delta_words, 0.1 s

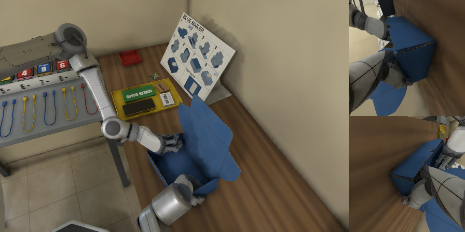R 79 769 338, 70 71 9, -44 32 84, 13, tips 16 36 133, 24 65 135, 7 65 134, -11 71 131. L -8 727 545, 73 40 56, -60 -3 80, 17, tips 16 -38 136, 27 -63 137, 7 -79 136, -11 -52 126. Base. Camera 795, 0 74 68, 100 1 0

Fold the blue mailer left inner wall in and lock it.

R right 2 down 13 cw 1 tipright 2 close 13t500505499i500498500m500500500r500501501 L right 2 down 11 tipaway 0 close 15t501492498i499503499m500500500r500499501 B500500500
